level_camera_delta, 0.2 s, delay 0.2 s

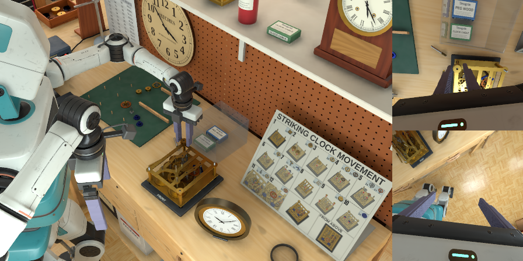R -222 787 582, 0 100 0, 10 0 -100, 128. L -58 1094 1064, 0 100 0, 86 0 -52, 32. Base. Camera 1199, -1 70 71, 100 1 0

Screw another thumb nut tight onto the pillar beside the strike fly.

R500500500 L500500500500396500500 B500500500
